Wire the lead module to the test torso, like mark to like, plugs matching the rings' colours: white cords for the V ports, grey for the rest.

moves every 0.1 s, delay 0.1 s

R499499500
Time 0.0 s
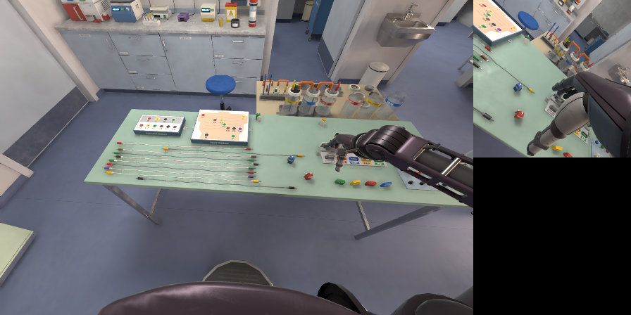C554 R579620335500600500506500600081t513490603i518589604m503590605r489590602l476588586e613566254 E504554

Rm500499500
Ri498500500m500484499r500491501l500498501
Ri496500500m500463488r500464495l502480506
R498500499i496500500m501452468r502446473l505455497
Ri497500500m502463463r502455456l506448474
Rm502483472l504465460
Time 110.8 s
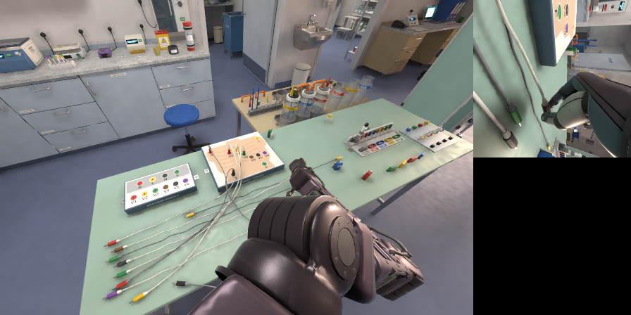C548 R568651361565571527461500592000t512531605i513550606m506537555r492534549l482533545e575608267 E444548

R496486506502498511500t503523490i504478490l500501499
R494480509502498515500r499501499l500501499
R494476510503498517500
R492474511503498518500l500501499e508489505
R491473513502499518500t502516494i503484494m500501499r500501499e501499506
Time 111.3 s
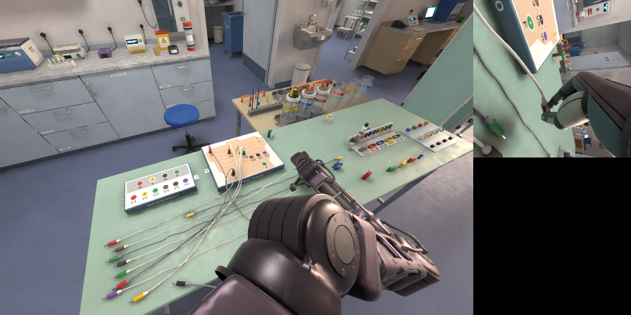C548 R566644364548582531460489591000t512531604i513550605m506537553r491535548l482535543e579603268 E444548

R489474514501500518500t501510497i502490497e497503509
R486476515501501519500
R482480516501501519500i501489496
R479484516500502518500
R477490516499503518500
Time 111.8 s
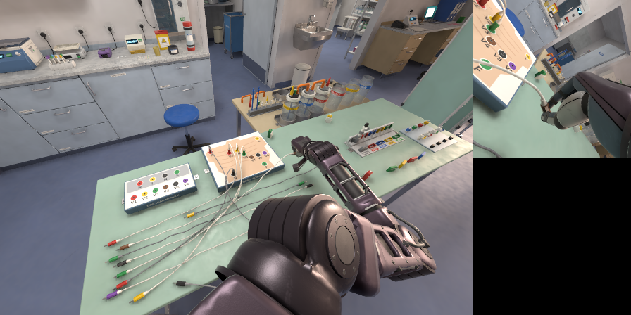C548 R559631373517593533467474591001t512531605i514550606m506538553r492536547l482535543e579602274 E444548

R475494516498503518500
R473497515497503518500
R473499513496503518500
R473500512496502517500e491505518
R471500511495502517500e493502518
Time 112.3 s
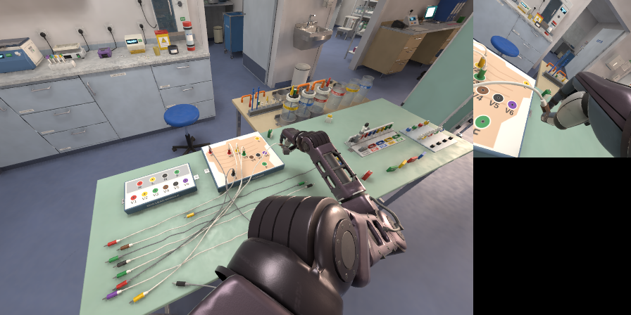C548 R545629381487595529482469593001t512530605i513550605m506538553r492536547l482535543e574605283 E444548

R471500509494502517500
R471500507493502517500
R470500505492502516500
R470501503491501516500
R472505501491500516500
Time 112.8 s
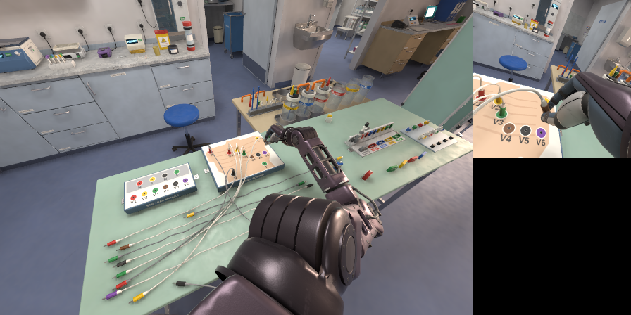C548 R529628385458589518494477597001t512530605i513550605m506538553r492536547l482535543e569608292 E444548

R476511501491499516500t502512496i502490497
R484517501490498515500
R491520501490497514500
R497519500492497513500
R499515500494498510500
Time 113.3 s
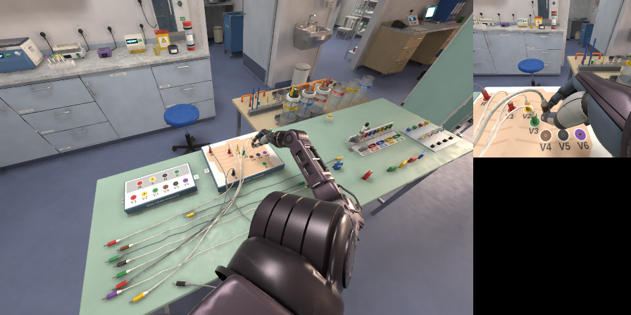C548 R517635386434575501496495600001t512531605i514550606m506538553r492536547l482535543e563611297 E444548

R500512499496499505500
R499509499t502513495i501487495
R499506499
R499502500500500500500i502487495
Rt502511496i502490496
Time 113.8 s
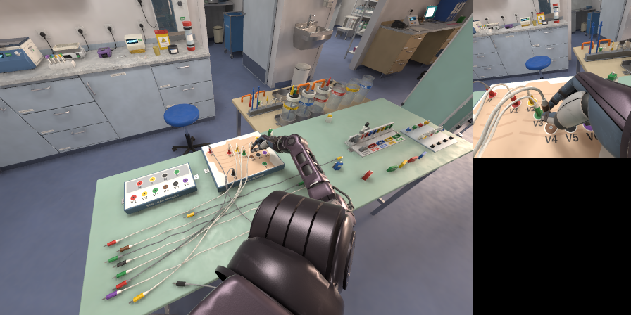C548 R517641385427568496494500600000t512531604i513550606m506538553r492536547l482535543e560612298 E444548

hold
R499499499
hold
hold
hold
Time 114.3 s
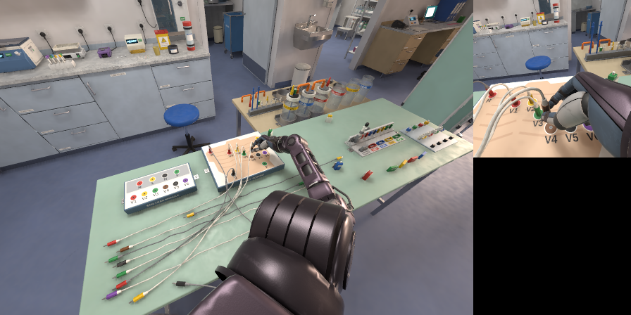C548 R517641386427568496494500600001t513531604i513550605m506538553r492536547l482535543e560612298 E444548

hold
R501506499500500499500
R502513498
R500513499
R499509499
